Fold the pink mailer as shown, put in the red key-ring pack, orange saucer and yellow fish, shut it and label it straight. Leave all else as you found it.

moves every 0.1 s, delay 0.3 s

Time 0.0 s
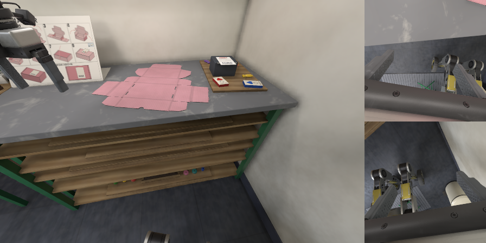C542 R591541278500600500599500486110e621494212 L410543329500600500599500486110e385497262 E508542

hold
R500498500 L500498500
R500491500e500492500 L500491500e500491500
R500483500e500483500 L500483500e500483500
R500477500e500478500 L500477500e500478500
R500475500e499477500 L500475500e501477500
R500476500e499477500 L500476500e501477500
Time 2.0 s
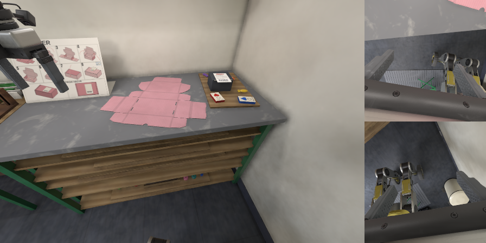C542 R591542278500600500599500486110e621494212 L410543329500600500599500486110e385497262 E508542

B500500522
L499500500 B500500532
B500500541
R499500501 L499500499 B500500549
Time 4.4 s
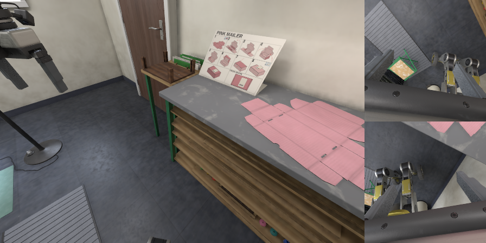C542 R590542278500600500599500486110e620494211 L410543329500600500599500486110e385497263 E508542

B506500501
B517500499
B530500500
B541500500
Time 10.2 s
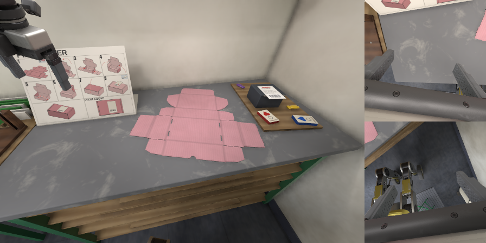C542 R591541278500600500599500486110e621494212 L410540332479597511597523487110e391488261 E508542

L488480512512520512500e499493476
L488480512510524510500e491503474
L490479512509527510500e486509475
L492478513510529511500e484513475
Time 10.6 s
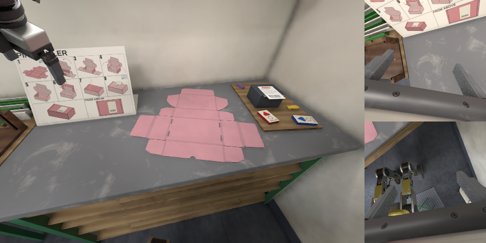C542 R591542278500600500599500486110e621494212 L407534336461586532587546482110e396479255 E508542

L495477512511530513500e484516476
L498476511512530516500e484519477
L502474510513530519500e484522480
L507472509514530522500e484524482
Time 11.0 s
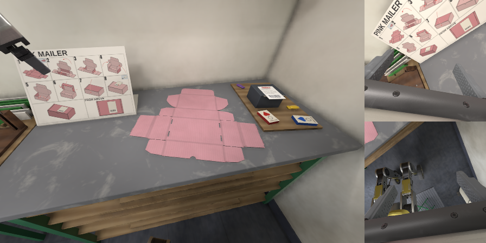C542 R591542278500600500599500486110e621494212 L402524342468572562562565457110e391482244 E508542

L511473507516530525500
L513482507516530528500e483533490
L515503510514527527500e480541500
L519530514509523523500e481546513
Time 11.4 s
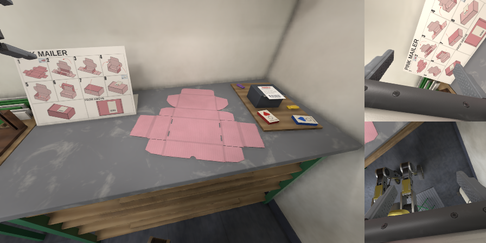C542 R591542278500600500599500486110e621494212 L403514346481553583525584452110e384491235 E508542

L529549517504521520500e484548524
L542556516502521518500e489547531
L555552513504523518500e494544535
L569538509510527519500e499539538
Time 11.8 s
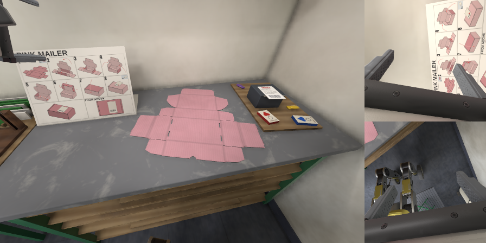C542 R591542278500600500599500486110e621494212 L411518351504531595469591472110e376508235 E508542

L580511504521531520500
Re500500499 L583480496532534519500e507524533
L579459483540535518500e506515527
L571453470543534518500e507505524
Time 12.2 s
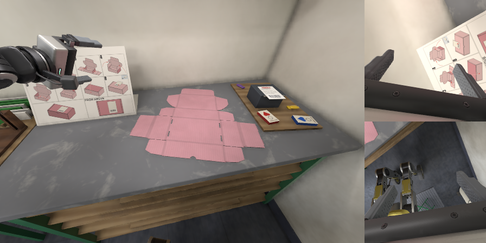C542 R591541278500600500599500486110e621494212 L438536357532525591439579500110e373527249 E508542

L564462458542533518500
L559474450541532519500
L553489444540532521500
L545502442538532523500
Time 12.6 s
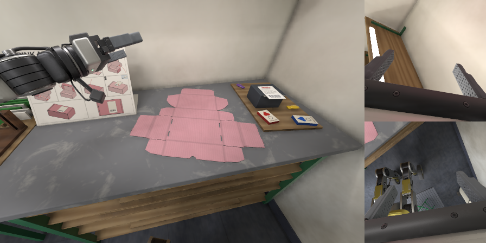C542 R591542278500600500599500486110e621494212 L471521348572491569439539569110e376535262 E508542

L535516443536531524500
Re500500499 L524528447535530524500e508490516
L514537453533529525500e509487515
L504543461531527526500e510484514
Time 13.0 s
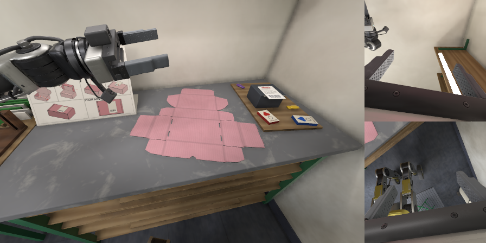C542 R591542278500600500599500486110e621494212 L493518323598493520478474594110e380533271 E508542

L495546471529525527500e509486513
L486546480527524527500e508485511
L479544488524522527500e509483510
L474540496522520527500e509483509
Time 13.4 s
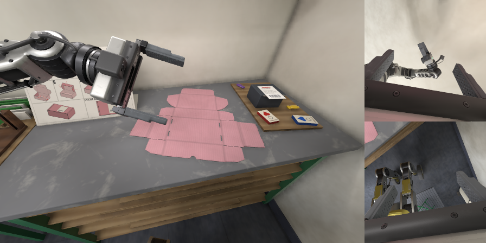C542 R591541278500600500599500486110e620494212 L498534304594530484533435568110e384528278 E508542

L470535502520517527500e508483507
L467529507518515526500e508484506
L466522511516513525500e507486505
L466516514514512523500e507486504
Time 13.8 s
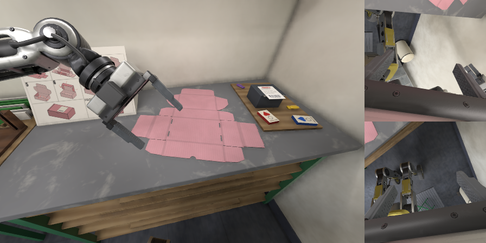C542 R591542278500600500599500486110e621494212 L489553300566571476575439527110e387521282 E508542

L468511514512510521500e505486502
L470507514511508519500e505487501
L474504513509506517500e504489501
L477501511508505515500e504490501
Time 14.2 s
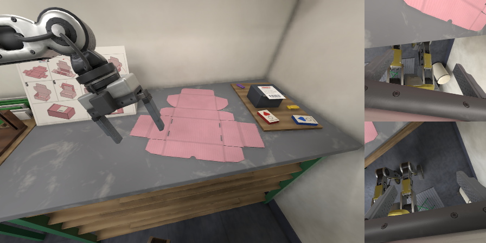C542 R591542278500600500599500486110e621494212 L474562305533593485594467500110e390515284 E508542

L481499510506504512500e503492500
L485499507504502509500e503494500
L490499506503501506500
L494499503502501504500
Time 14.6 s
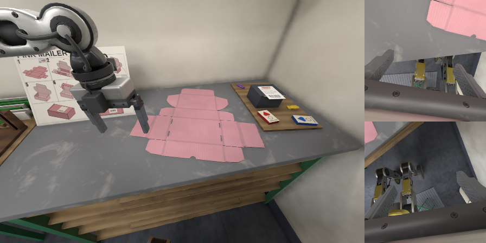C542 R591542278500600500599500486110e621494212 L463563310508600496599491488110e392510284 E508542

hold
L500500500
hold
hold
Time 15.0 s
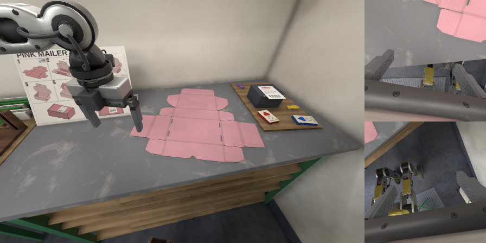C542 R591541278500600500599500486110e621494212 L459562312500600500599500486110e393508284 E508542

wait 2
R502501500501501501500
R503502499501503502500
R504503498501504503500
R505504499501504504500e504510493
R505505499502505505500e504511492
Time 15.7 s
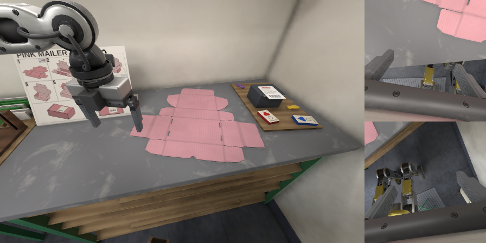C542 R591542277499600501599501485110e621495212 L459562312500600500599500486110e393508284 E508542

R505506499502506505500e505514492
R504508499502506506500e506518493
R503509501502505507500
R502510502502505508500
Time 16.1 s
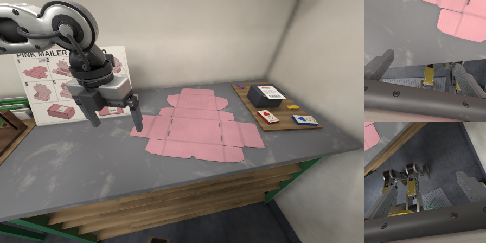C542 R593544277493600503597508478110e623499209 L459562313500600500599500486110e393508284 E508542

R500512503502505508500e508525498
R497513504502504508500e508527501
R494513506501503509500e508527504
R491513508501502509500e507526507
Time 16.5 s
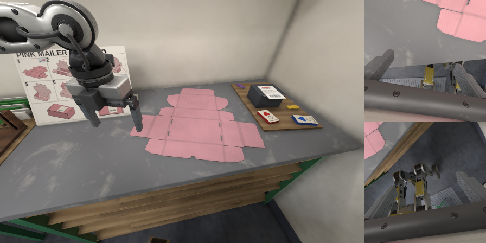C542 R594548277482598507594519471110e626508206 L459562312500600500599500486110e393508284 E508542

R488513509500501508500e507527512
R484513510500499507500e506524517
R481512512500498507500e506521520
R479510513500497506500e504518523
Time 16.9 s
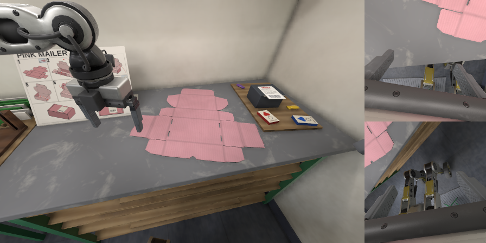C542 R591554280470595510589532467110e629519208 L459563313500600500599500486110e393508284 E508542

R478508513499496504500e503516526
R477508513499495502500e502510528 Le500498499
R477507512499495500500e501506529
R475505512499494498500e499501533 Le500501500
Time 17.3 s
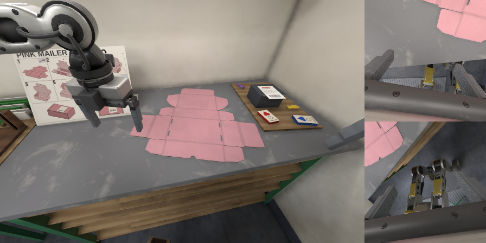C542 R583558285461592508587540470110e631529216 L459562312500600500599500486110e393508284 E508542

R476504511498493497500e498495532 Le499501500
R480504509499494496500e496491529 Le500500500
R483503508499495494500e495489526
R486503507499496492500e494485525
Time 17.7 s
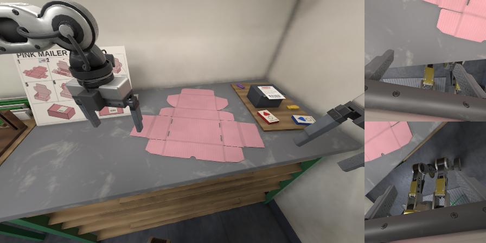C542 R573561290461592503589539477110e631532229 L459563312500600500599500486110e393508284 E508542

R489502506500496491500e493484523
R491502505500496491500e493481519
R494502504500497491500e493481516
R498501505500499491500e493481513
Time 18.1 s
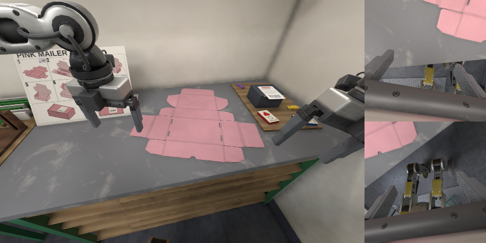C542 R566562294470596499594529483110e629527241 L459563312500600500599500486110e393508284 E508542

R500500504501499491500e492480511
R501500504501499491500e493480508
R502500503501500492500e493482506
R503499503501501493500
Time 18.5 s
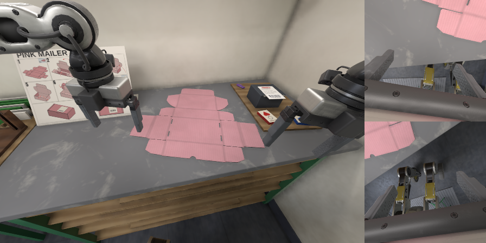C542 R564563296482598498597517486110e626519248 L459562313500600500599500486110e393508284 E508542

R504499502501500494500e495488503
R503499501500500495500e496489502
R502499501500500497500e497492501
R501500501500501498500
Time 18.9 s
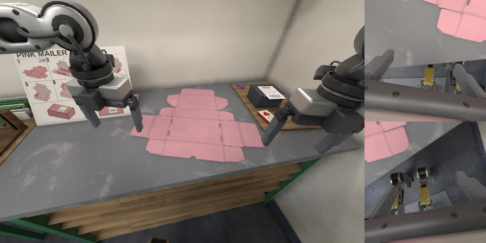C542 R565563297495600500599504486110e623512251 L459562312500600500599500486110e393508284 E508542

hold
hold
E499500
E484497
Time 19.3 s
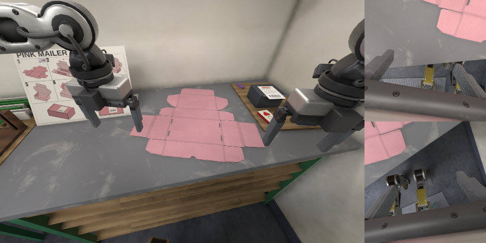C542 R566562298500600500599500486110e622508252 L459562312500600500599500486110e393508284 E508542

E458493
E434489
E426488
E441490
hold
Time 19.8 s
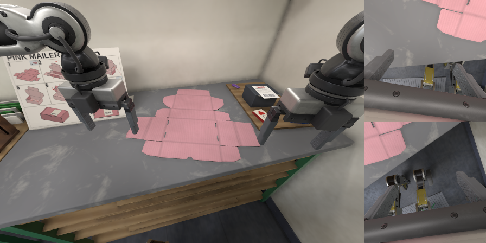C542 R561563301500600500600500492110e620508259 L454563310500600500600500492110e390508277 E505542

hold
hold
hold
hold
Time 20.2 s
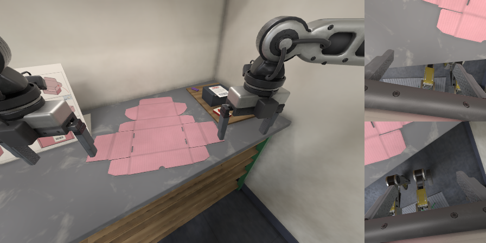C539 R541564313500600500599500517110e608509287 L435564295500600500599500517110e381509248 E490539

hold
R497502500500500500460 L501502504500500500490
R478514497500500500460 L509513523501500500500
R457527493500500500470 L517525544502500501500
R446534492499500499500e451495535 L521532555502499501500
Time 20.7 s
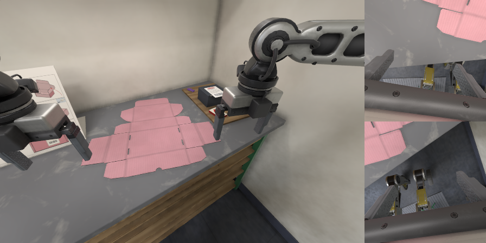C539 R539564314500600500598500520110e607509290 L433564293500600500598500520110e380509244 E489539

R445535491e445497533 L522533556502499500500
R445534491499501500500 L522532556503499500500
R445534491 L522532556
R444534491499501500500 L522531556503500501500
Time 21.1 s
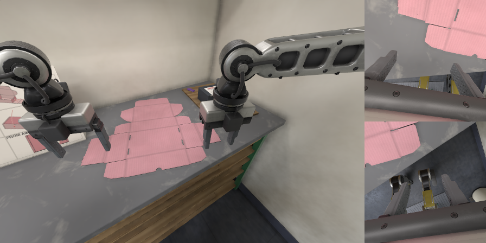C539 R526571312501600500598499520059e593508301 L438571305499600501598500520100e388510258 E489539

R445534491 L522531556504500501500e542519536
R446534492500501500500 L522531557e547522533
R451533493 L521531554503499500500
R468527498 L516529542
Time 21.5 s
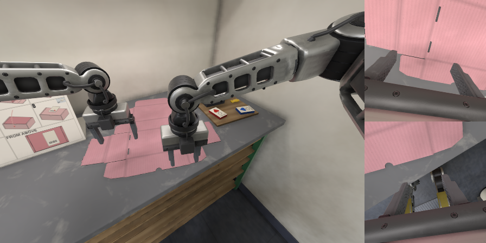C539 R500588308502600498598498519059e568512312 L449586332499600504598501522100e403516277 E489539

R486520503 L511525527502500500500
R497511503 L506519514
L501515505
L499511501
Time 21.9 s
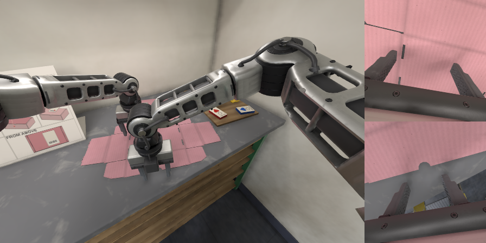C539 R481602305503600497598498518059e546521314 L457599353498600507597500523100e422527289 E489539

hold
hold
R498501508499500499500 L499515501
R496500514 L499518501
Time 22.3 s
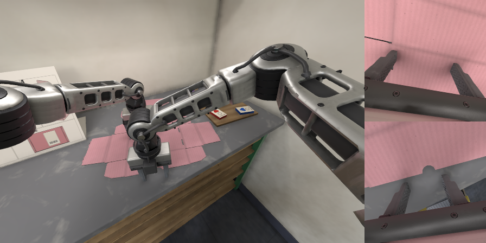C539 R480604306502600498598499518059e545522315 L458603358498600508597500522100e427531291 E489539

R497500513 L499519501
R499500507500500501500
R499498506499501506500
R499495507499501510500e521498502
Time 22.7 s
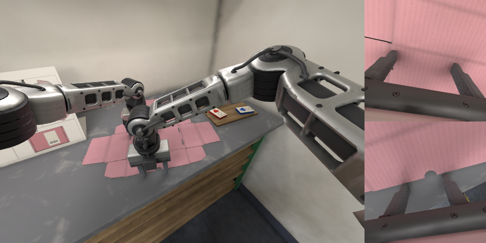C539 R479604309502600497598498518059e545523315 L458603358498600509597500522100e427532292 E489539

R499496508501497508500e516496501
R499498509505492505500e509495500
R499498508515493505500e504486498
R499496508523495508500
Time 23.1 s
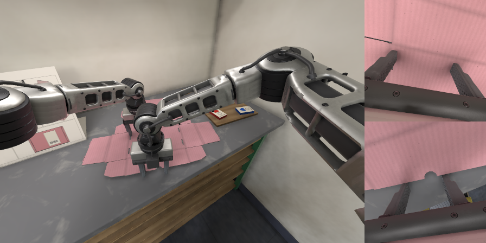C539 R479603309494600495598507519059e549524316 L458603358498600509597500522099e427532292 E489539

R498493507525497510500
R497488509523498510500
R495482513517498509500
R495477518511498508500
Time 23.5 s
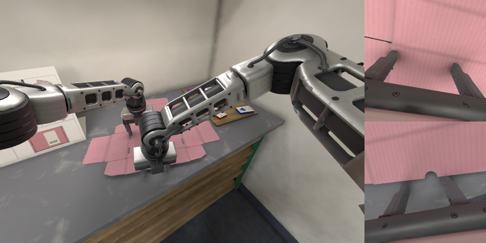C539 R479602310485597517595510530060e551519315 L458603358498600509597500523099e427532292 E489539

R497475525506497509500
R502478530502495511500
R510483532500493512500
R516487533498493512500
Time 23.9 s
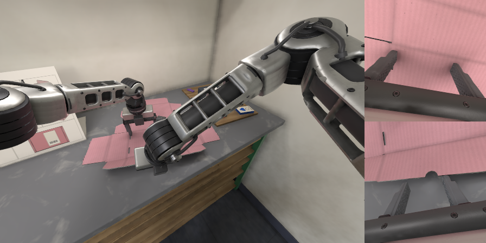C539 R478594313473589536593515534059e553513314 L458603359498600509597500523099e427532292 E489539

R516492533498494510500
R513498534499496508500
R507506532499497505500e514505497
R502512530500499502500
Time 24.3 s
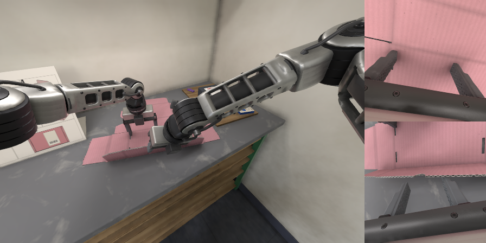C539 R483588325455584531586531541059e571513312 L458603358498600509597500523099e427532292 E489539

R500519526
R501523522
R501518514
R503510507499501499500
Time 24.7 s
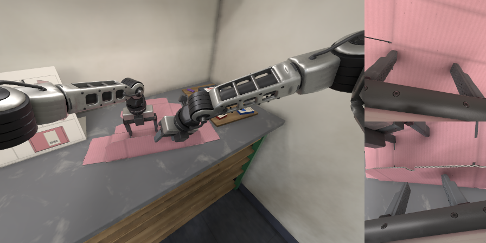C539 R485590336449581528582536544058e578516311 L459603359498600509597500523099e427532292 E489539

R510498500495502496500
R518488491490502493500
R527486480485503489500
R530489472482505487507
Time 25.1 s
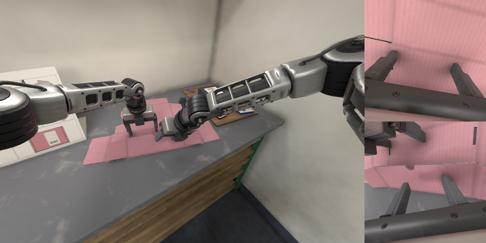C539 R484593339449581528582536544057e577519312 L458603359498600510597500523099e427532292 E489539

R527498475480515491500e510489493
R522507481480527497500e508495495
R520512485481533499500e511499495
R520513486482534499500e512501495
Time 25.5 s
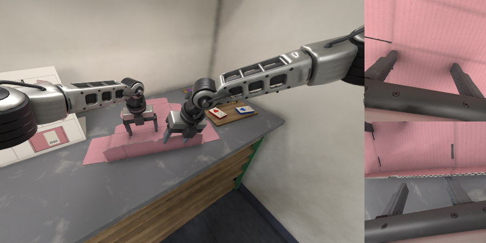C539 R496588330464592512590531530066e581512309 L458603358498600509597500523099e427532292 E489539

R519513486482534499500e512502495
R518512487482534500504e512504495
R517510490483534500500e517508494
R517507494483534500500e522513492
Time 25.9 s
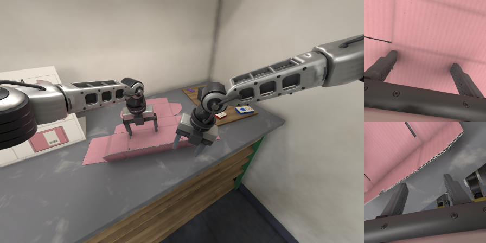C539 R504592322469595503592531476066e585511307 L458603358498600509597500523099e427532292 E489539

R517506497483534501500
R516505499484534501500
R516504500484535501500e521512488
R515503501486533501500e522514487
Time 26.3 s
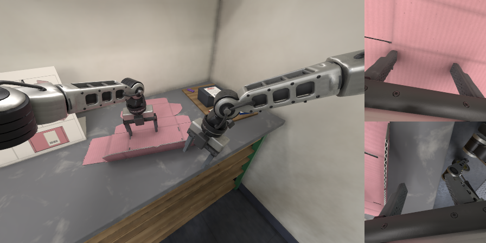C539 R512595318467594495567519428070e592514304 L458603358498600509597500523099e427532292 E489539

R509503501491520501500e512507492
R502502501e502500498
R499501502499501500500
hold
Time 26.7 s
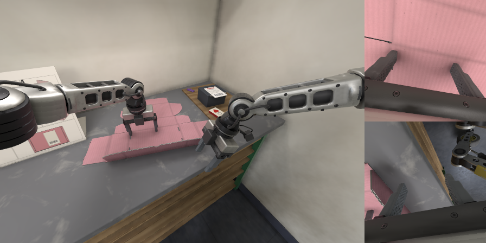C539 R519597317462592492524502403070e602520299 L458603358498600509597500523099e427532292 E489539

R500501505
R499501521500499499500
R498502537500498499500
R493502541
